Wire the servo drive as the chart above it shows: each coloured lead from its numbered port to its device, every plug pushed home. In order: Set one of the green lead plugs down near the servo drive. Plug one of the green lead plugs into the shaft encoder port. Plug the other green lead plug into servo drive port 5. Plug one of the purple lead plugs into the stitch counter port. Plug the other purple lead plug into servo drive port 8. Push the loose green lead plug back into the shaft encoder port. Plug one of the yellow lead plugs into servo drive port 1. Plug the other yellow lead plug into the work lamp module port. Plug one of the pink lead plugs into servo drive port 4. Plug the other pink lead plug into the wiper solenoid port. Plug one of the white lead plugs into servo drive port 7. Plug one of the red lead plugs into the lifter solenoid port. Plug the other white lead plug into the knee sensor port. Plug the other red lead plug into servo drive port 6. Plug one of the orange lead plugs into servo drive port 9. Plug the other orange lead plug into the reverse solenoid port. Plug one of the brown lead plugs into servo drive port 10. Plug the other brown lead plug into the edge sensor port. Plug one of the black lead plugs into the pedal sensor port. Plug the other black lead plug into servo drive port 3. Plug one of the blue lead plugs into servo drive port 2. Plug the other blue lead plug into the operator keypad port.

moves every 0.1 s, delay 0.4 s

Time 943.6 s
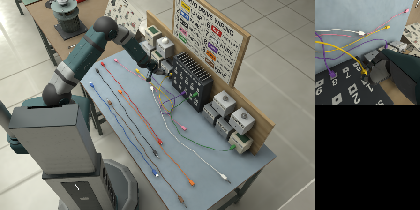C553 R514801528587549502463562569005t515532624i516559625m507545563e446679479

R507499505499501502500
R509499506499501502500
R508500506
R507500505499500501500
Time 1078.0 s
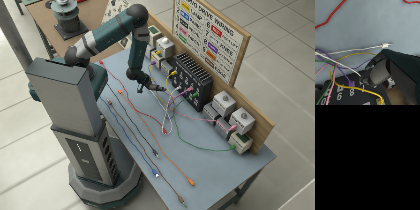C553 R502815512591538486475580554014t515526625i515567625m507542572e474682511

R473477528516534520500
R470478528514535519500
R468481530513536518500
R469487537515537516500
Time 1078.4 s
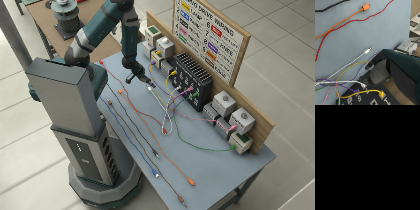C553 R488805517566567466482558579014t515526625i515567625m507543574e457664511

R471494544517537512500
R471503552520535510500
R469510557524533508500
R465513558526531509500
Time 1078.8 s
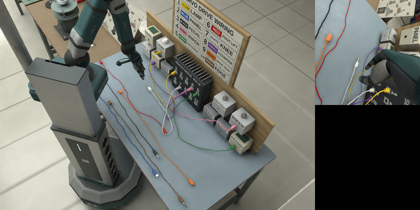C553 R474798529526587459516538591014t515526625i515567625m507543574e443655512

R461515556528529511500
R457516551529527514500
R452517545529525518500
R448519537528522520500
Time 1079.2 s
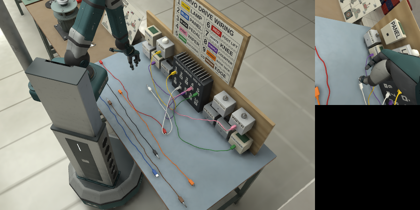C553 R459803555495599489560512579014t515526625i515567625m507543574e439658524

R447521529527517521500
R450525519524511519500
R454528511521506516500
R457529503519502513500
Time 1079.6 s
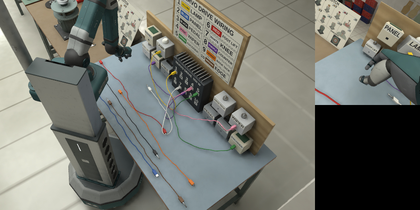C553 R438810574474591534583503556014t515526625i515567625m507543574e436673545

R461529497517500512500
R469525497514500511500
R479519500510500508500
R489510501505500505500
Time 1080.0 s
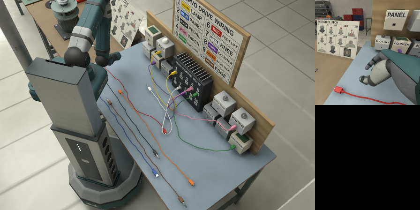C553 R421819579461572558586506551014t515526625i515567625m507543574e427700564

R496503501502500502500
hold
hold
hold
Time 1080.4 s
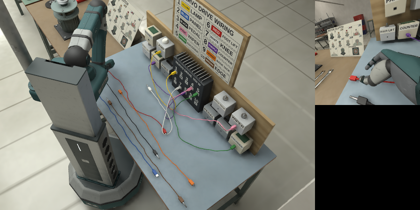C553 R411827579453557567585508552014t515526625i515567625m507543574e419719570

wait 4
R500500499
hold
hold
hold
R496502506500498500500
R492505511500497500500
R490508515500496500500
R489510517500496500500
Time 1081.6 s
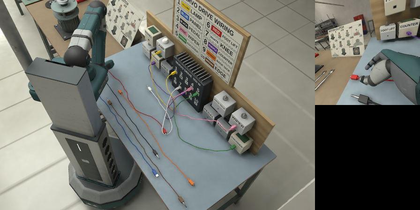C553 R411827579453557567585508552014t515526625i515567625m507543574e419720570

R489511517500496500500
R490511515500496500500
R493511510
R496510505
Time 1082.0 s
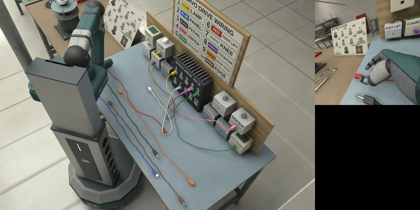C553 R406831586449557565582508557014t515526625i515567625m507543574e415720570

R499507502
R500504501
R500502500
hold
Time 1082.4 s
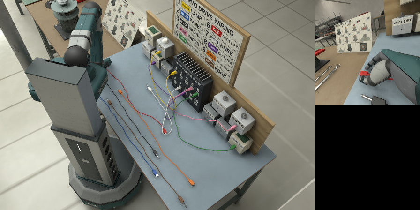C553 R404835589448557563580508559014t515526625i515567625m507543574e412723571

hold
Rt500506500i500497501
hold
Rt500505500i500496500
Rt500505500i500493500
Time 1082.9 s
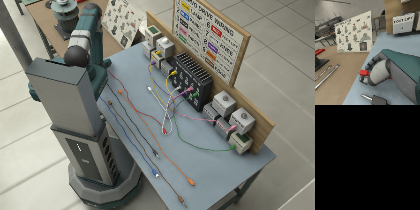C553 R404836589448557564580508559013t515526625i516567625m507543574e412724571

Rt500505500
Rt500505500i500494500
Rt500504499i500494498
Rt500510496i501489495m500500498
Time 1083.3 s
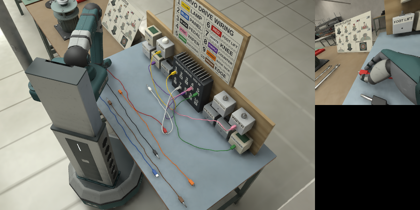C553 R404836590448557564580508559005t516533625i516562626m507543574e412724571

Rt501515494i502483493m500500497
Rt501516494m500500497
Rm500500497
Rm500500497
Rm500500497
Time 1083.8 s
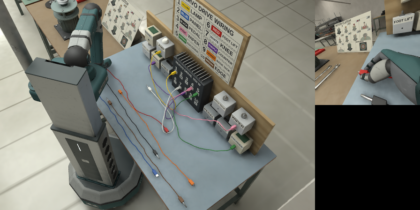C553 R404836590448557564580508559003t515534625i516560625m507543573e412724571

Rm500500497
hold
R498497503499499500500m500500497
R494489509499498500500
R492482516500497500500t501513496i502487496m500500497
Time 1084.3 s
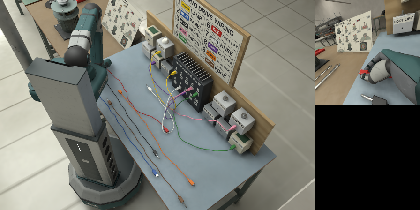C553 R404836590448557564580508559002t515535624i516560625m507544567e412724571

R490479521t501508498i502491498
R489481524500497501500t501506498i501493498m500501498
R489484527500498502500
R489487529500498502500
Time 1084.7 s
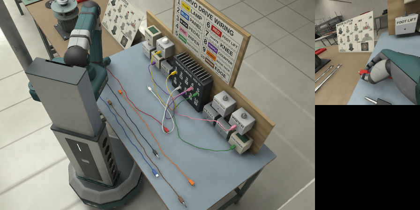C553 R401830594446557562579508561002t515535624i515561625m507544564e410718571

R489488529500498502500t501508498
R489489529
R490489530500499502500
R490490528500499502500
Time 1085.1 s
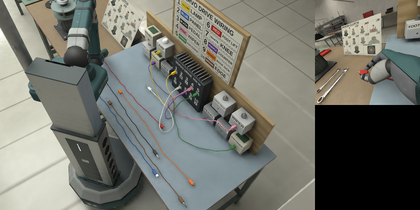C553 R397824605443556560577510564004t515534624i515560625m507545563e406708569

R491492524i501492498m500500501
R495494516500499501500t500507498
R498497508
hold
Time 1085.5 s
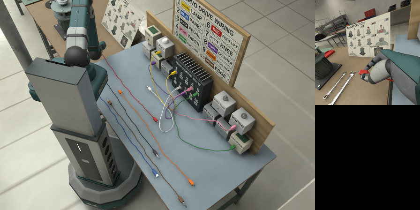C553 R392819619440554559575512565004t515534624i515561626m507545563e403702568

hold
hold
hold
hold
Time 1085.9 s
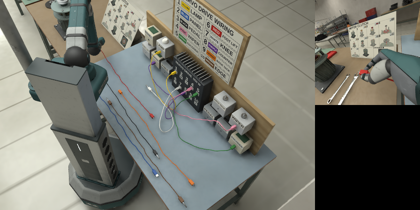C553 R391818622439554559574512566004t515534624i515561626m507545564e402701567

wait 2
R510497494499505505500
R522494488498511510500
R535490481497517516500
R543488477497522521500
R548487474498525523500t501508498
R550488473499527524500t501510497i502490497m500500499
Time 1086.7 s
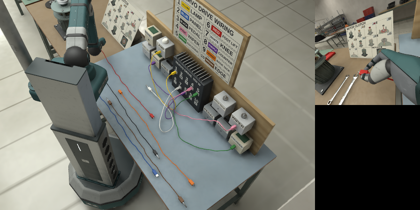C553 R397816619441549564579522557004t515534624i515561626m507545564e405700567

R549492473499527524500t501511497i502488496
R546499474500527524500t501512496i502487495
R543508475501527524500t501514496i502485495
R541514475502528524500t502516495i503484495
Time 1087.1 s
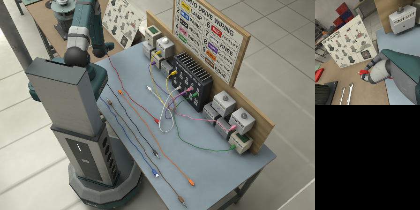C553 R418810608455532583582552525003t515534624i516561626m507545563e416694564

R540516476503528523500
R540516477503528523500
R543516482504528522500i502484494
R545517487504527520500
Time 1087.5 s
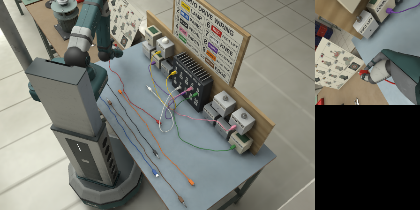C553 R436814598483518597562578496003t515535624i516560626m507545563e428696562

R544518495503523516500
R541516503503519513500
R533512507502513509500
R524509507501508505500
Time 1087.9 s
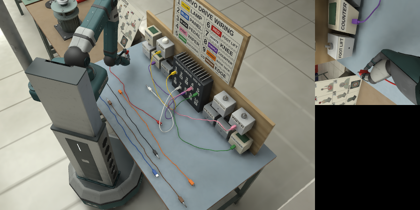C553 R453820591514512598533593484003t515535624i516560626m507545563e439701560

R513505504500504502500
R505501501t502513495i502487495
Rt501508497i501491497
Rt501507498i501493498
